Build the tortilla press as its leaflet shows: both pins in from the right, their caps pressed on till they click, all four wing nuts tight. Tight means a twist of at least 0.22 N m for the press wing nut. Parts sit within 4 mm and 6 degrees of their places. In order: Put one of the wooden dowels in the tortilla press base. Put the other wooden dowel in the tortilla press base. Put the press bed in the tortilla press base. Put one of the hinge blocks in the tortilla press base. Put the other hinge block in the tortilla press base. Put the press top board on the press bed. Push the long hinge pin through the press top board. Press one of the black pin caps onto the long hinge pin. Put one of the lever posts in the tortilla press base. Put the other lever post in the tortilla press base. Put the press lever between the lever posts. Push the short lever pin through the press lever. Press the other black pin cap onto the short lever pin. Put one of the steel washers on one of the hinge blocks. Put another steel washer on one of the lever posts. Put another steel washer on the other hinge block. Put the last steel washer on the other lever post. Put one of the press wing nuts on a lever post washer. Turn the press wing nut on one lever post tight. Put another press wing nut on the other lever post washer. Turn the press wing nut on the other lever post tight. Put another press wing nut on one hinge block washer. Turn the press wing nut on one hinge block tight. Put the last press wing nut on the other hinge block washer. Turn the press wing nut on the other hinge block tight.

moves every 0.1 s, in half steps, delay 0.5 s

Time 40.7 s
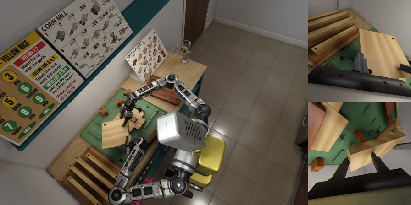C560 R412776369454574450545471415066e501740429 L414777328421561509502487599000e427736257

B496500504
B484500516
B468499530
R517494453 B455498542
L500488521 B450498547
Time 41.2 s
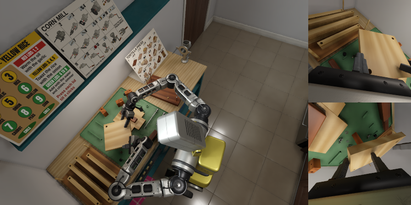C560 R413777369456574449547470417066e502740429 L416777327421561507499487599000e426735260

B453498545
B462499535
B477500521
B492500505
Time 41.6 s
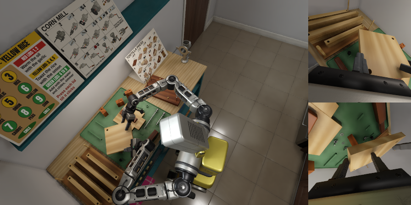C560 R418777357460574446552470420066e504740421 L424778316421561502492488599000e443735246

R516502467 L488494528 B495499489
B488500474
L497486526 B478501461
R525494461 L499486525 B471502450
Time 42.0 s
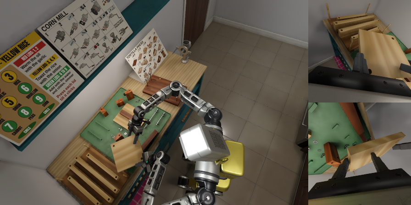C560 R432777335466574442562471427066e508740411 L443777295421561492480487597000e467735230

B465502441
R517500463 L494490527 B461502433
B458502429
L499488525511508505500 B458503429
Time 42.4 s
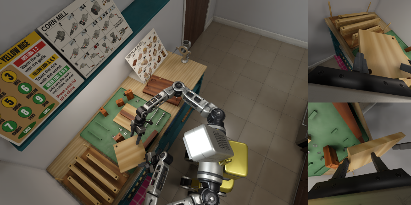C560 R438777341464574443558470425066e521740413 L447778300421562496485488598000e467735236

B460503432
B464502437
B469501445
B475501456
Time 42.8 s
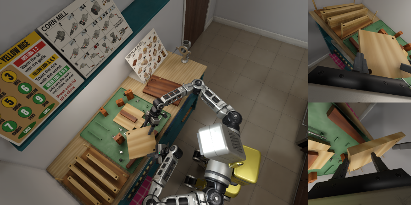C560 R462777359453574451543470415066e560740414 L464778317422562511504488599000e471735252

R499500454 B482501469
L500492523 B491501483
L502492523 B499500492
R494502455 L502492523 B507500488
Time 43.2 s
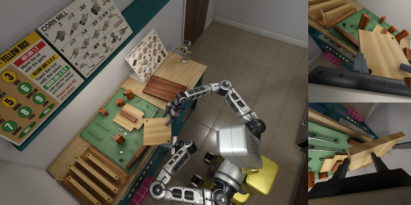C560 R492777372444573461525470408066e597740407 L485777331426561527524487596000e478735265

B514500475
R499500460 B521499461
L506490529 B528498449
B533498440
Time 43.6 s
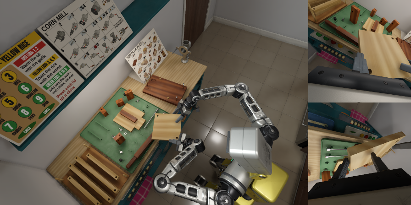C560 R505776376441574466517470406066e608740403 L494777335428561533532487594000e480735269

L509490527 B536498433
R493500459 B537498429
B538497428
B537497431
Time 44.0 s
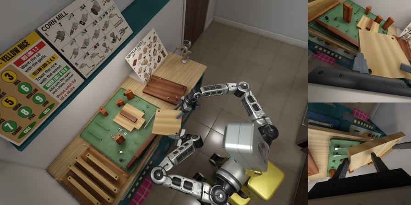C560 R508777389439574472508470405066e616740408 L494778350431561539541487591000e474735289

B534498436
B529498444
B524499454
R478500460 L516488517 B518499467
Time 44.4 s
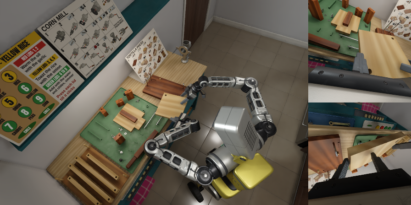C560 R522777419434574485488470405066e632740414 L500778383441561553559487580000e467735329

B511500480
R474498461 L515488515 B505500494
R474498459 B510500507
B525501519
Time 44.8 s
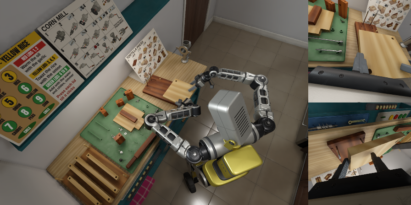C560 R540777442432574498470470409066e645740417 L511778412452561563573487568000e469735362

B540501528
R471506469 L512494524510506494500 B551501533
B555502535
B552502535
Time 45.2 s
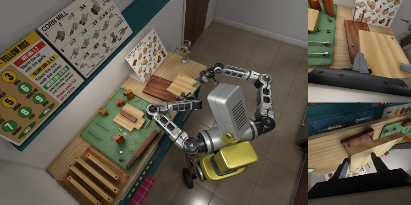C560 R544777448432574501466470411066e647740419 L515778419455561565576487564000e468735369

B544501531
R482498460 B533501522
B518500512
hold
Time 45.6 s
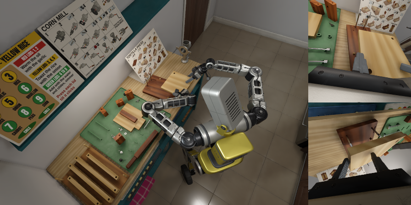C560 R527777462432574495474470408066e630740445 L500778430449561561570488571000e458735377

R487496457 L518486518
hold
hold
hold
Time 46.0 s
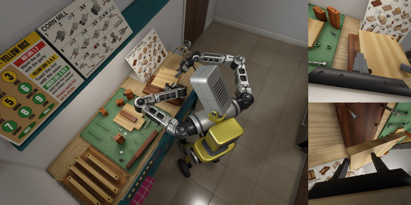C560 R510777475433574489482470406066e616740463 L485778441444561556563488576000e449735383

hold
hold
hold
R478520459496484507500 L509508519511508499500e505498504
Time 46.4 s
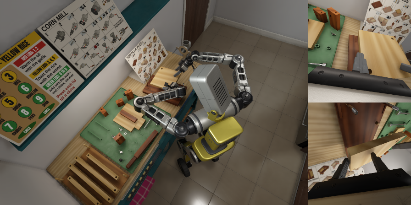C560 R510777474433574489482470406066e617740463 L486778440444561556563487576000e450735383

R473540455497484510500 L506526516512506503500e506490508
R470560452497484512500 L503542511511506505500e515486515
R468568451496484513500 L503552511513506506500e515488519
R469572450496484513500 L501554511513504506500e518498524
R469568450496484513500 L501552511511504505500e516514523
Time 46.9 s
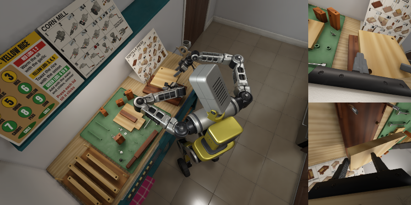C560 R510777474433573489482470406066e616741463 L485778440444561556563487576000e450735383

R474556453 L506540514510506503500
R479538457496484505500 L509526519
R483518458 L510510522
hold
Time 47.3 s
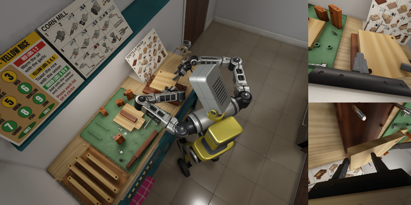C560 R506790473428569489486471405066e616750463 L483790438439556556563491577000e453734387

R484500460 L514490523511508497500
hold
hold
R482506460 L512496522
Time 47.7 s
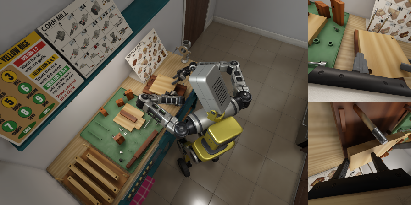C560 R505801471426566488489470405066e615756462 L481800437437554556563494578000e454738389

R483514458 L512504522
R485516458 L514506523
R484512460 L514504523
R484514460 L514504523
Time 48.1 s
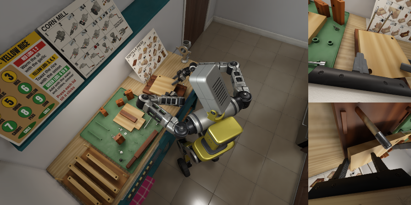C560 R505801472426566488489470405066e615756462 L481800437437553556563493577000e454739389

R483518458 L512508522
R485522458 L512514522
R484522460 L514516525
R484514460495488505500 L514504525
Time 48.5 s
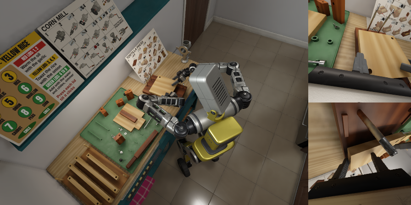C560 R505804472426566488489470405066e615758462 L481803437437553556563493577000e454741390

hold
hold
R491512474494488490500 L507504512502504492500
R497508487497492482500 L501504502500500485500e491492487
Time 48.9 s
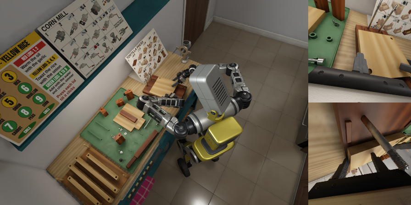C560 R505808471426566488489471405065e615759462 L481807436438554556563492577000e454743390

R502506499499496481500 L497504495499498483500
R510500509501500484500 L497502489497498487500
R525478513503500490510 L507488481498498493500
R538452513502500494500 L519470476
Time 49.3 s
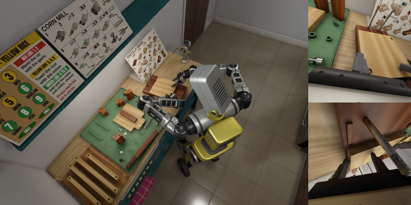C560 R505808471425565489489471405065e614759462 L481807437437552557563492577000e454743390

R548434505502500494490 L525466476
R557430497502500492500 L522470479
R577446491502500486500 L514484487
R598464484502500480500 L505496495
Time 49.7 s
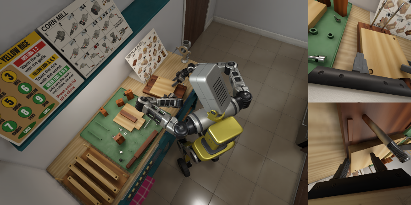C560 R506807473434574488486473405062e613754462 L481807434441560554560488579000e451742387

R607472482503500476500 L500500500
R607474482505498476500
R607474482505498476500e563468474
R609474481503500474500e567470469
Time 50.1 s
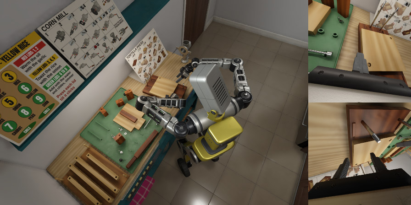C560 R518793473438578490485475404063e624745462 L486800430441560554560487579000e453740388

R609472481503500474500e561478467
R609472483503500476500e558482464
R609472483503500476500e557488462
R609472481503500476500
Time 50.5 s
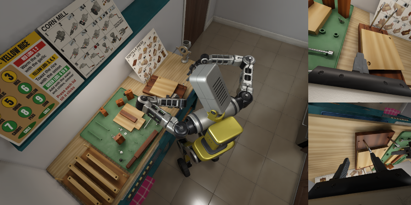C560 R541787470452587492481481404063e640738457 L486800429441560554560487579000e453740388

R609472481503500474500
R611470484503500474500
R611470484503498476500
R607472482503498476500
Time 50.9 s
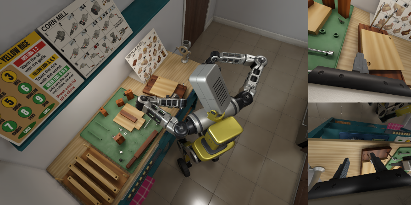C560 R562781466466594495478487403063e650735451 L486800429441560554560487579000e453740388

R589474486502500478500
R570480489501500484500
R539490494501500490500 L500500500
hold
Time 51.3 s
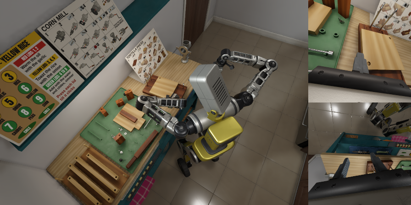C560 R589774462486599498476495403063e665736439 L486800429441560554560487579000e453740388

R500500500
hold
B498500500
B490500503
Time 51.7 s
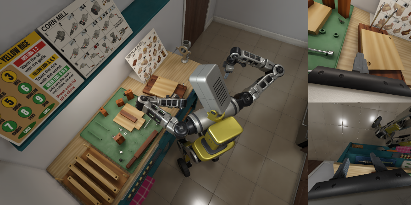C560 R607769458499600500476500403063e671738432 L486800429441560554560487579000e453740388

B477500507
B467500509
B468500508
B479500506
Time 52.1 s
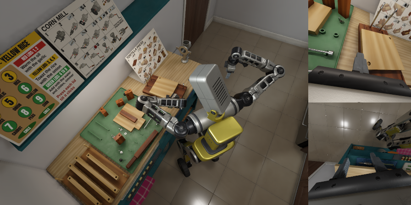C560 R608769458500600500476500403063e671738432 L486800429441560554560487579000e453740388

B497500507
B515500519
B528500536
L496502501 B534501548
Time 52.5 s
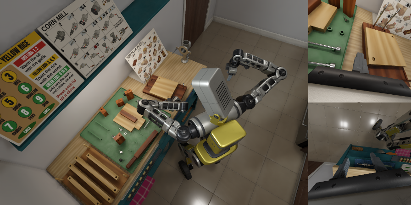C560 R609769451500600500477500403063e673738427 L488800420440560553558487580000e456740378

R498500501 B534502548
B526501538
B513500520
R505500497 L504498499500500500500 B502500498
